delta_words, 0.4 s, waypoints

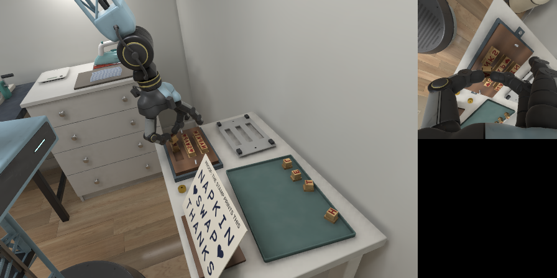R -163 419 647, 9 99 12, 64 -15 75, 10, tips 0 -18 158, 30 95 176, 0 15 160, -30 95 176. Base. Camera 502, -7 57 82, 99 12 0

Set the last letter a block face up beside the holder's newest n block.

R right 5 down 6 near 11 tipaway 1 cw 29 tipright 1 close 10t500507496i500501499m500488494r500501500 B500500500
